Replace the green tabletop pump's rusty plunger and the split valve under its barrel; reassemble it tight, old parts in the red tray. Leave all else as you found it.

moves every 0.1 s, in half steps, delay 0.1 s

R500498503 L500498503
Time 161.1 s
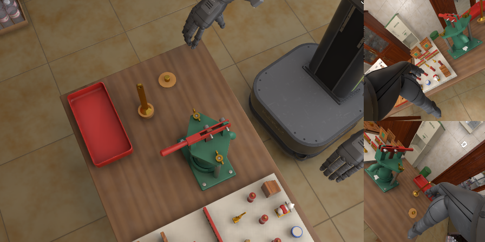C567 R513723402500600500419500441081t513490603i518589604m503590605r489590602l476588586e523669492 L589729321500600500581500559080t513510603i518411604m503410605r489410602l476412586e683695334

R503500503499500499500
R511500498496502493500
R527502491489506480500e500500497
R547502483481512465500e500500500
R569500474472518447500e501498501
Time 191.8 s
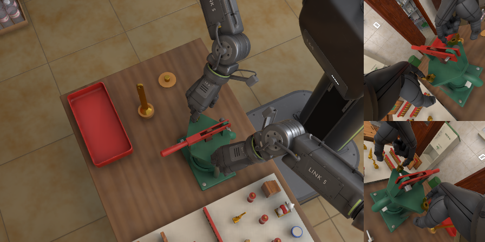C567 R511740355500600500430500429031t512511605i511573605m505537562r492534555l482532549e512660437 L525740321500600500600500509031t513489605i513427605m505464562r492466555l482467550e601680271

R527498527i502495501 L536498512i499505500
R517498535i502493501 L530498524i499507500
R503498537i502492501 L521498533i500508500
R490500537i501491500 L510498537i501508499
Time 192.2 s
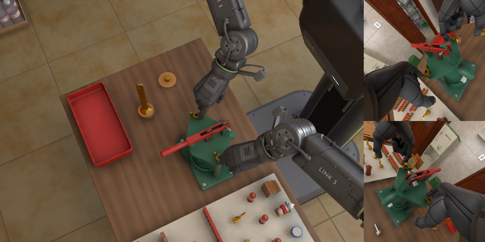C567 R515739358500600500430500429032t512511605i513574605m505537562r492534555l482532549e512660439 L531740322500600500600500510031t513489605i511427605m505464562r492466555l482467550e604681269

R478500531i500491500 L497498538i501508499
R468500524i499492499e501502526 L486498537i502506500
R463498510 L474498528
R462498497 L467500518i502501501
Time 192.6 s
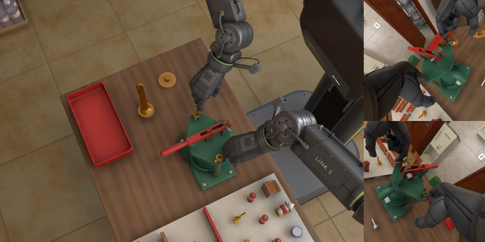C567 R512739363500600500430500428027t512511605i514563605m505537562r492534555l482532549e512661445 L530739328500600500599500510027t513489605i512436605m505464562r492466555l482467550e600679271

R469500485i498502500 L464500506i501499500
R476502475i498504500 L465502494i501497500
R488500476i499504501 L474502491i501495500
R493498485i500504501 Li500495501
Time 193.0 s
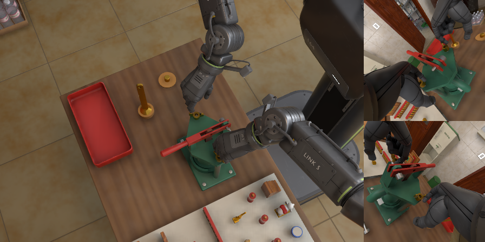C567 R507740360501600500430500429027t512511605i512564605m505537562r492534555l482532549e512661445 L524739329500600500600500510026t513489605i513436605m505464562r492466555l482467550e595679273

L500498497
Ri500501500
hold
hold
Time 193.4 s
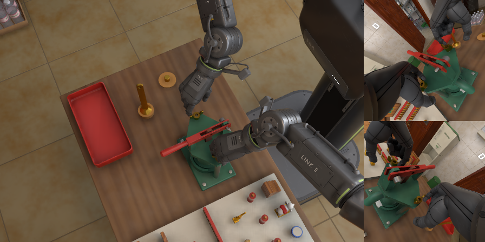C567 R506739359500600500430500429028t512511605i513567606m505537562r492534555l482532549e511661443 L524739328500600500600500510028t513489605i513432606m505464562r492466555l482467550e595679273

R505500489 L495500489
R511500478 L494498478
R522498474 L500498470e521504491
R529498477 L509498467e530502490
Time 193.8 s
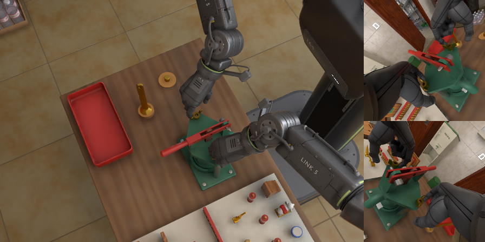C567 R507739357500600500430500429028t512511605i512567606m505537562r492534555l482532549e511661441 L523739326500600500600500510028t513489605i513432606m505464562r492466555l482467550e595680273

R535498489 L520498473e534502488
R536498499 L525498479
R526498504 L521500491
R513500502500498500500 L511500495
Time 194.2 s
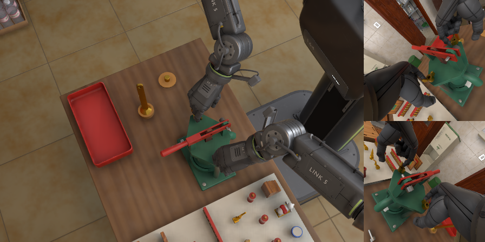C567 R512739355500600500430500429028t512511605i512567606m505537562r492534555l482532549e512660437 L526739321500600500600500510028t513489605i513432606m505464562r492466555l482467550e601680271

R498498493500490500500 L494496495500492500500
R489496485500482500500 L479494495500482500500
R472500487500470500500 L470500508500470500500
R461506496500466500500e493514520 L465506524500464500500
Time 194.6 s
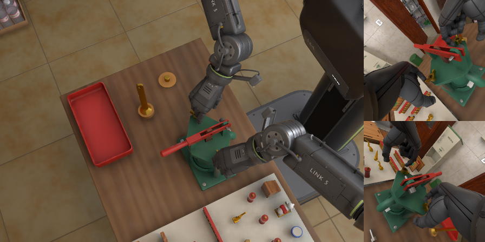C567 R512739353500600500434500424028t512511605i512567606m505537562r492534555l482532549e511660437 L524739320500600500599500515028t513489605i513432606m505464562r492466555l482467550e601680270

R462510504499472502500 L472510532500472500500
R474508508 L482508529
R488506506 L494506518499494502500
hold
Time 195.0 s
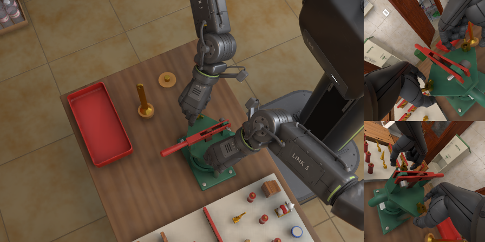C567 R506741353500600500446500416028t512511605i512567606m505537562r492534555l482532549e510662440 L520741324500600500596500529028t513489605i513432606m505464562r492466555l482467550e591679274

hold
hold
hold
Rt500503500i500497500 Lt500497500i500502500
R502498501t500505500i500495500 L500498500t500494500i500505500
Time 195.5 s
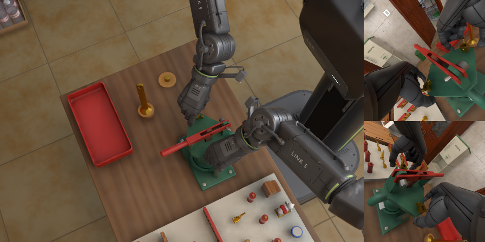C567 R506741353500600500446500416028t512511605i512567606m505537562r492534555l482532549e510663440 L520741325500600500595500530028t513489605i513432606m505464562r492466555l482467550e590679275

Rt500505500i500495500 L500498500501500498500
Rt500505500i500494500 Lt500495500i500506500
R502498501t500504500i500494500 L502498501t500496500i500506500
Rt500504500i500494500 Lt500496500i500506500
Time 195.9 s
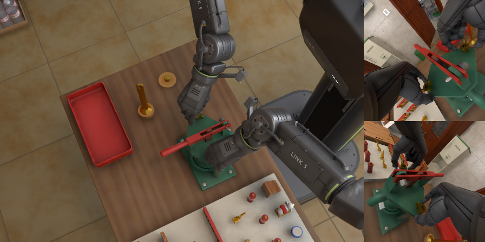C567 R506741353500600500446500416019t513517605i512561606m505537562r492534555l482532549e510663441 L519741324501600500595499530019t513483605i513439606m505464562r492466555l482467550e590679275

Rt500504500i500494500 Lt500496500i500506500
Rt500505500i500494500 Lt500496500i500506500
Rt500505500i501493500 L502498501t500495500i500507500
Rt500505500i501493500 Lt500495500i500507500
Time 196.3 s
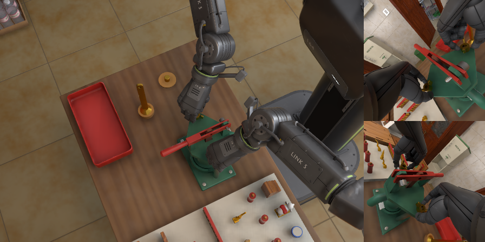C567 R506741353500600500446500416011t513522605i513554606m505537562r492534555l482532549e510663441 L520741324501600500595499530011t513478605i513446606m505464562r492466555l482467550e590679275

Rt500505500i500498500 Lt500495500i500504500
R503498502t500505500i500499499 Lt500497500i500501499
Rt500504499i501492498 Lt500495498i501508497
Rt500508497i502486496m500500498r500500498l500501499 Lt500491497i502513496m500500498r500500498l500500498
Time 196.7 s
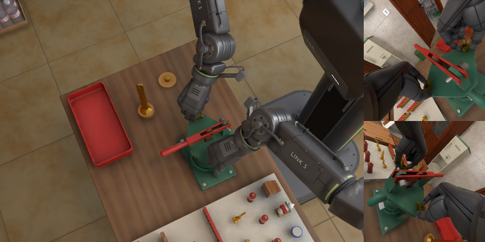C567 R506741353500600500446500416007t513526605i513553606m505537562r492534555l482532549e510663441 L519741324501600500595499530007t513475605i513448606m505464562r492466555l482467550e590679275

Rt501511496i503482494m500500497l500500498 Lt501488496i503516495m500500497l501500498
Ri503484494r500500497 Lr500500498l501500498
Rm500500497l501500498 Li502514495m500500497r500500498l501500498
Ri502486495r500500498l501501498 Lt500492498i500510497r500500498
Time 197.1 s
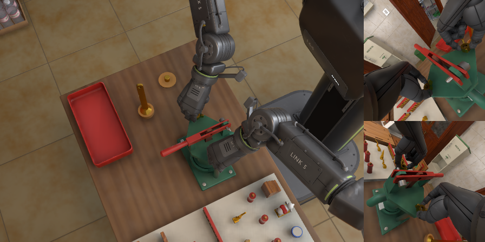C567 R506741353500600500446500416005t512526604i514550606m505537559r492534553l482533548e510663441 L519741324501600500595499530005t513474604i514450606m505463559r492466553l483467548e590679275

R503492502t503511497m500500497r500500498 L503490502t500495499i500507498m500500497r500500498l500500498
R505480504r500500498l500500498 L504478501499502502500r500500498l500500498
R501468508500502500500 L503470492499506502500t500495499
R495460516500504500500t502510497i502488496m500500498r500500498l500500498 L498470476499514502500r499499499l500499499e529490491
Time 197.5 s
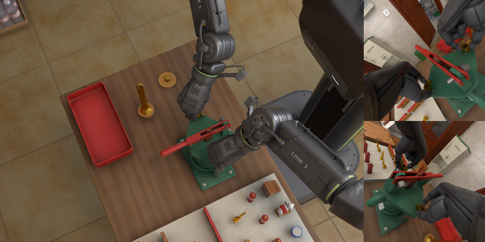C567 R506739353500600500446500416005t512526604i513550606m505537556r492534550l482533545e511662441 L519739324500600500596500529006t513475605i513449606m505463556r492466551l482467546e591678275

R488472531500508500500i502488496m500500498r500501498 L487484456500522500500
R477496545500510500500m500500498l500501499e493524550 L471508434500532500500
R469532556501514498500t502512497m500500498r500501499l500501499e483548554 L457534424500540500500t500493498
R465566561501516498500e470578558 L443554422500544500500t501492497i502509497r500500499
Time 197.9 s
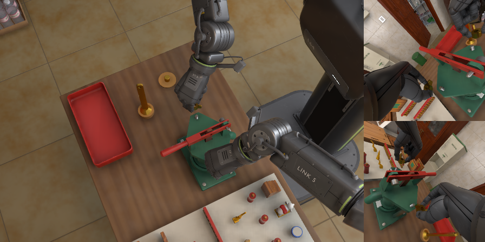C567 R504736358500600500443500418006t513525605i513550606m506537554r492534548l482534544e512661446 L517738317500600500599500516006t513475605i513450606m505463556r491465550l482466545e596678273

R466592560500518500500e470586545 L434568432499548502500t501491497i502510497m500499499r500499499l500500499
R474610553500518500500r500501499l500501499e468600534 L426578446499548502500t501490497i502511496m500499498r500499498
R481620540500520500500e469606519 L422582461499548502500t501488497i501512496l500499499
R486626529500520500500e472604502 L423584473500546503500t501487496i502513495m500500498r500499498l500499499
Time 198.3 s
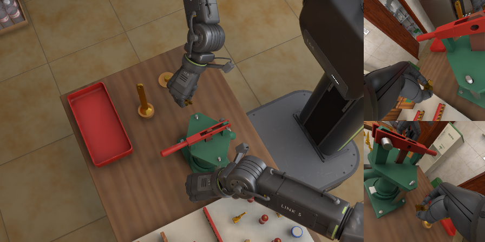C567 R498751367500600500435500424006t513525605i513550606m506537553r492535548l482535543e507674454 L506749306501600500599499489006t513475604i514450606m505462555r491464549l482466544e595685271

R490624520500520503500e475594490 L429582485500540503500
R496618512500518503500t502513496i502487496r499501500e480584476 L436580496500528503500l500500499
R501602508499516502500 L443582503499516502500t501488497m500500499
R501584506500512500500 L449594509499508502500
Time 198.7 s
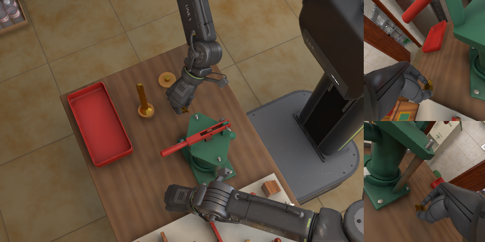C567 R496771371500600500427500432006t513525605i513550606m506537553r491536547l482535542e503691454 L494762303501600500595499469006t513475604i514451606m505462553r491464547l481465543e585695274

R502562504m500501500 L457596511
R502546501500504500500 L472588512
R503530500 L487570508
L496552505t502487496i501512496
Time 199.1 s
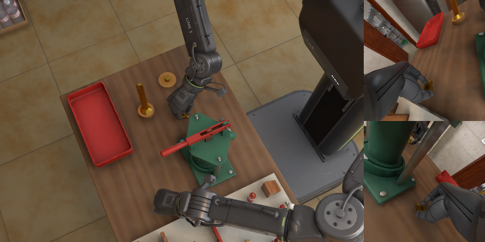C567 R496782371500600500424500435006t513525604i513550606m506538553r491536547l482535542e502700451 L487778304501600500594499466006t513475604i514451606m505462553r491464547l481465543e576705280

L499534504t502489497i501510497
L502518504t501492498i500507498
Lt501494499i500506498m500500501r500501501l501500501
Lm500500502r500501502l501501502
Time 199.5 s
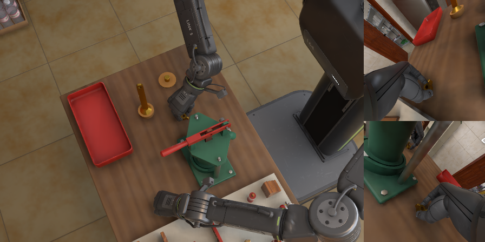C567 R496783371500600500424500435006t513525604i513550606m506538553r491536547l482535542e501701451 L486783304500600500594500466006t514475604i514450606m505462553r491464547l481465543e575710282

Lm500500503
R502500501
Rt501509497i502490496 Lt500495499i501505499
Rt500503499i500497499 L502498501t500498500i500502500m500500499
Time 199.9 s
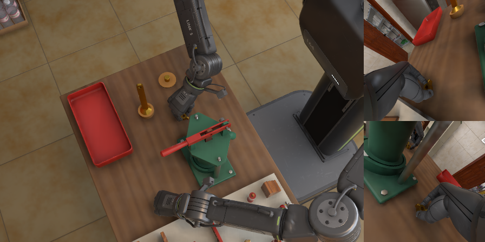C567 R496783371500600500424500435006t513525604i513550606m506538553r491536547l482535542e501701451 L486783304500600500594500466006t514475605i513450606m505463556r492465549l482466545e575710282

R502498501t500499500i500501500 L502496501t500501500i500499500
Rt500499500 Lt500501500
R502494501t501499500i500502500 L502494501t500502500i500498500
R502480501t501498500i500502500 L502480501t500503500i500498500e497484500
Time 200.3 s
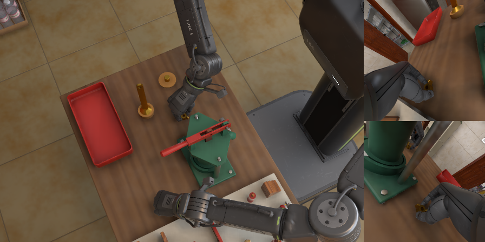C567 R496783371500600500424500435009t512523605i513551606m506538553r491536547l482535542e501701451 L486783304500600500594500466009t514477605i513449606m505463555r492465549l482466545e575710282

R502458501498500499500t500495500i499507500m500500501r500499501l500499501 L502464501t500505500i499493500m500500501
R503432500491504496500t500490500i500512499m500500502r500500503l501498502e506460522 L504448501504494501500t499510499i499488499m500499503r500500502l500500501
R503408500484508491500t500488500i500514499m500499504r500499504l500499503e512452538 L506440502512486501500t499508499i500489499m500501506r500499503
R507386498476512485500t500492500i500509499m500499506l500499503e518448550 L509428504522478501500t499504500r500501505l501502503
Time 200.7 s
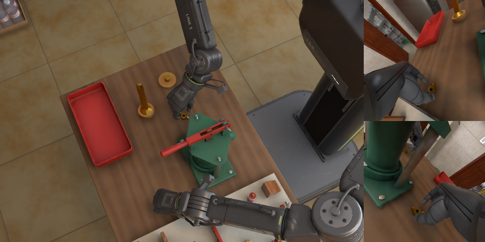C567 R496776371501600498423500436021t513516605i513560606m506538554r491536549l482534544e502698453 L486778304500600501595500468021t513484605i512440606m505462556r492465550l482466545e575706281

R514372495470514480500t500498500m500499506r501498504l500499505e524448559 L514416508526472502500m500501504r500502503
R522364487467514478500i500501500e524452555 L521408513530466502500r500501503l500501502
R533366479465514477500t500501500m500500503r500499503l501500503e523460544 L526406519532464501500m500500502l500500501
R546372467465514477500e517464525 L531410525533464502500r500500501l500500501
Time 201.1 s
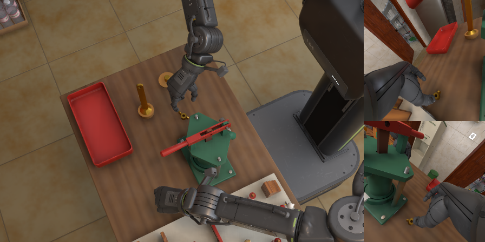C567 R498755369511597480418498443028t513512605i513567605m506537561r492534554l482533549e505689462 L488764306497599515599505484024t513486605i513435605m505464561r492466554l482468548e580700277

R559382454465516477500 L536412529533464502500l500500501
R572400441465516477500r500500501 L541416532533464502500
R582422431467514478500 L546418536534464500500
R582454429470512480500 L547422541534464500500l500499501
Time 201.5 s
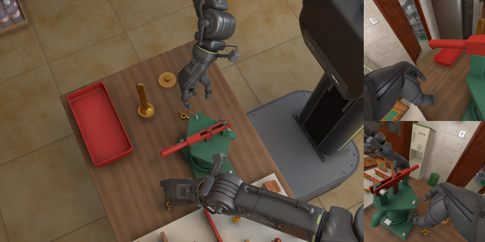C567 R508736361521589460413498451028t513512605i513567605m506537562r492534555l482533550e507684464 L494750311491594532600507506024t513486605i513435605m505464563r492466555l482468549e588692273

R571480433473510483500e478510435 L549424545534464500500
R553504447479508487500 L548430550533464502500
R533514462484506491500 L545438553533466502500
R517514480 L537456554529470501500e523496492
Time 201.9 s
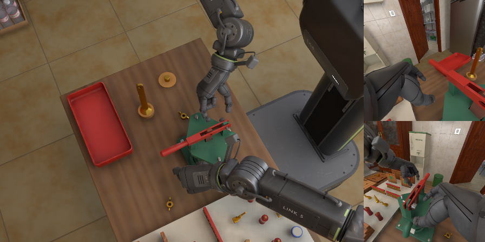C567 R519733349526581447410500456028t513512605i513567605m506537562r492534555l482533550e504685454 L501737319482587547596505528024t513486605i513435605m505464563r492466555l482467550e596687270

L528476550524476500500e507500498
R503502500 L515494541517482500500
L505508531512488501500
L501510518
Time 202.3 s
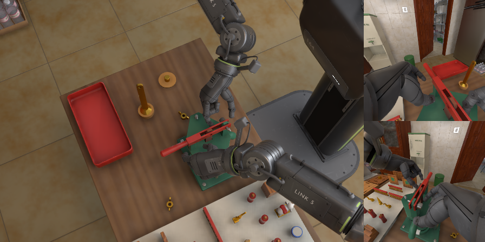C567 R521734348526579444410500457028t513512605i513567605m506537562r492534555l482533550e503687451 L505733327475580554591501541024t513486605i513435605m505464563r492466555l482467550e599687269

R502500501
hold
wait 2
R503502500t500505500i500495500 L500500503t500494500i500504500
R502506497 L499504504
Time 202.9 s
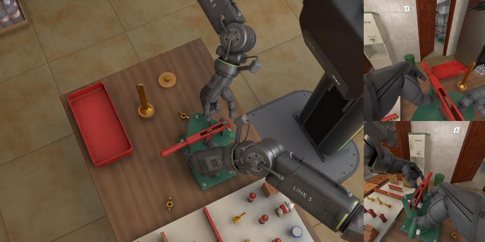C567 R521734348526579444410500457028t513512605i513567605m506537562r492534555l482533550e503687451 L505734328473579555590500543024t513486605i513435605m505464563r492466555l482467550e598689269

R505508494t500505500i500495500 L500508507t500494499i500504500
R505510494t500504500i500495500 L499510509t500495499i500504500
R505510494t500504500i500496500 L499510509t500496500i500504500
R506510495t500504500i500496500 L499510509i500504500
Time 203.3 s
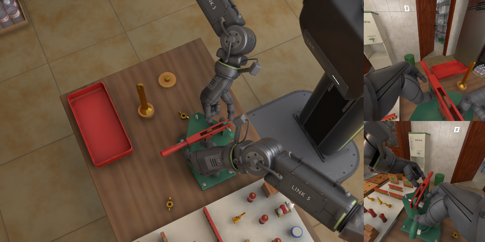C567 R521735347526579444410500457019t513517605i513561605m506537562r492534555l482533550e502688450 L505735329473579555590500543015t513479604i513440605m505464563r492466555l482467550e597689270

R506510495t500505500i500495500 L499510509t500497500i500504500
R506510495t500505500 L499510509t500496500i500504500
R505510494t500505500i500495500 L497510508t500496500i500504500
R505508494t499505500i500495500 L499510509t500496500i500504500
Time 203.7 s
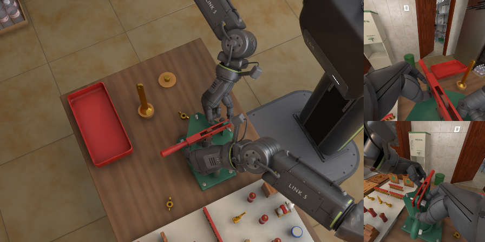C567 R522737345526579444410500457011t513523605i513556605m506537562r492534555l482533550e502689448 L504737330473579555590500543009t513476604i513445605m505464563r492466555l482467550e596690270

R505510494t499505500i500495500 L497510510t500496500i500504500
R506510495t501509497i502491497 L497508510t499496500i500505500
R505508496t504530486i506472485m500500498r500500498l500500499 L499508509t500499500i500501500
R504506498t507544470i510459469m500500497l500500498 Lt502480491i504521491m500500498r500500499l500500499
